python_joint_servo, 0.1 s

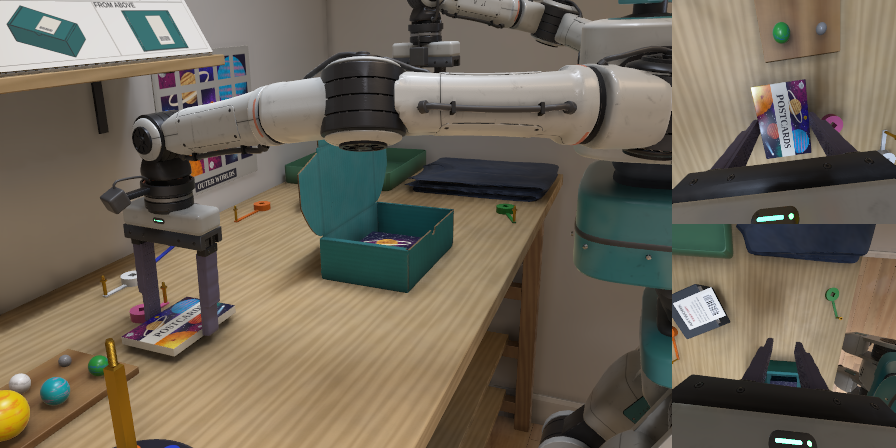R joints 112 50 -94 94 -74 102 -40, 468 -269 1005, -1 1 -100, -100 9 1, 40. L joints 95 32 -113 45 -73 77 -79, 625 358 827, 3 0 -100, 100 1 3, 90. Torso joints 294. Base. Camera 65 983 1216, 42 -85 -31, -90 -43 -4
right.servo_j([1.949, 0.872, -1.636, 1.638, -1.293, 1.778, -0.691])
right.gripper.move(0.040)
left.servo_j([1.665, 0.565, -1.974, 0.788, -1.267, 1.348, -1.387])
left.gripper.move(0.090)
torso.move(0.294)
base.move(0.000, 0.000, 0.000)

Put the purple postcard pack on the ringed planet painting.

right.servo_j([1.946, 0.861, -1.637, 1.563, -1.236, 1.793, -0.573])
left.servo_j([1.767, 0.609, -2.012, 0.905, -1.246, 1.385, -1.329])
left.gripper.move(0.084)
